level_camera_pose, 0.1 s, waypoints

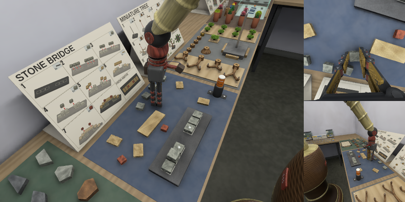R 5 520 545, -1 100 0, -24 0 -97, 29. Base. Camera 545, -3 70 72, 100 4 0
R501630386499600500476500403029 B500500500

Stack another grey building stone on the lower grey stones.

R501627386500600500476500403023
